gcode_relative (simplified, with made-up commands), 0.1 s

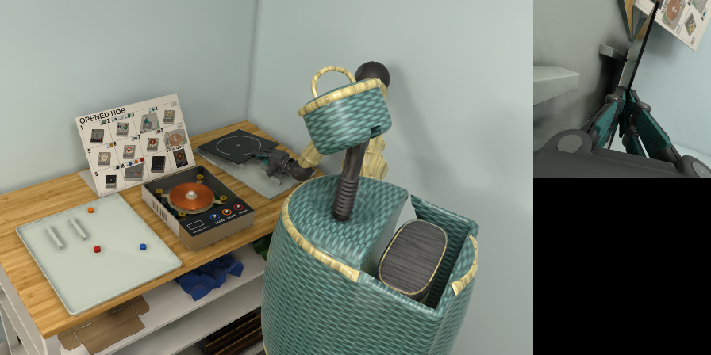R 659 -727 60, 96 -21 -16, 16 -3 99, 4. Base. Camera -215 926 1233, 37 -74 -57, -86 -50 10

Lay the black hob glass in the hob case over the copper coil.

G91 G1 X-0.1 Y1.0 Z1.2 A0.0 B0.0 C0.0 S0.0
